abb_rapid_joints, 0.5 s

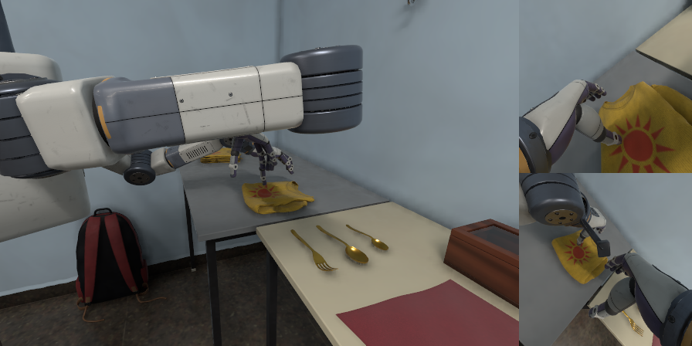R joints 99 43 -95 125 59 -86 89, 501 -121 933, 0 0 -100, 100 -10 0, 91, tips 16 -6 124, 21 98 125, 4 102 125, -12 102 122, -28 101 104. L joints 51 5 -45 79 20 -61 23, 694 -54 851, 27 -13 -95, -86 40 -30, 90, tips 15 5 124, 21 -99 126, 4 -101 125, -13 -101 122, -28 -101 104. Torso joints 599. Camera 36 -628 1142, 67 68 -31, 71 -70 0
T_ROB_R: MoveAbsJ [99.1,42.6,-94.5,124.9,59.4,-86.3,89.5], vmax, fine, tool0;
T_ROB_R: g_MoveTo 90.7;
T_ROB_R: Set_thumb [15.6,-5.7,124.0];
T_ROB_R: Set_index [21.2,98.4,125.4];
T_ROB_R: Set_middle [3.8,101.7,125.2];
T_ROB_R: Set_ring [-12.1,101.9,121.8];
T_ROB_R: Set_little [-27.7,100.7,104.3];
T_ROB_L: MoveAbsJ [51.1,5.1,-45.2,79.2,19.7,-61.4,23.3], vmax, fine, tool0;
T_ROB_L: g_MoveTo 90.2;
T_ROB_L: Set_thumb [15.3,5.2,124.1];
T_ROB_L: Set_index [21.3,-98.6,125.7];
T_ROB_L: Set_middle [4.0,-101.4,125.4];
T_ROB_L: Set_ring [-12.7,-101.3,121.6];
T_ROB_L: Set_little [-28.3,-101.2,104.0];
Set_torso [598.9];

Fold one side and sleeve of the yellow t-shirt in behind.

T_ROB_R: MoveAbsJ [97.2,40.6,-94.3,110.3,61.3,-82.3,82.4], vmax, fine, tool0;
T_ROB_R: g_MoveTo 43.3;
T_ROB_R: Set_thumb [15.1,21.1,124.3];
T_ROB_R: Set_index [21.2,74.5,125.6];
T_ROB_R: Set_middle [3.9,78.2,125.2];
T_ROB_R: Set_ring [-12.1,78.4,121.7];
T_ROB_R: Set_little [-27.5,79.6,109.4];
T_ROB_L: MoveAbsJ [54.3,3.5,-44.8,73.1,22.6,-61.3,20.7], vmax, fine, tool0;
T_ROB_L: g_MoveTo 45.2;
T_ROB_L: Set_thumb [15.4,-20.4,124.5];
T_ROB_L: Set_index [21.3,-76.4,125.6];
T_ROB_L: Set_middle [4.0,-78.1,125.4];
T_ROB_L: Set_ring [-12.6,-77.8,121.5];
T_ROB_L: Set_little [-27.4,-78.0,109.5];
Set_torso [598.0];
